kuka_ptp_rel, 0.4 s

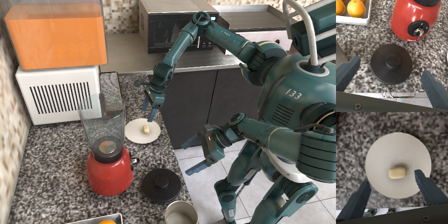R joints 115 51 -132 104 -91 51 -136, 517 -265 116, 31 6 -95, 13 -99 -3, 73. L joints 120 27 -125 133 -134 65 -68, 444 70 186, 70 -13 -70, -17 -98 1, 100. Torso joints 480. Camera 680 582 832, -23 -74 -63, -97 25 6

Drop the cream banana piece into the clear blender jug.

R: PTP_REL {A1 -3.54, A2 -0.91, A3 2.88, A4 -2.30, A5 2.04, A6 4.94, A7 0.43}
L: PTP_REL {A1 -0.13, A2 -0.05, A3 -0.07, A4 -0.01, A5 -0.19, A6 0.03, A7 0.11}
SET_torso({t1 0.9})
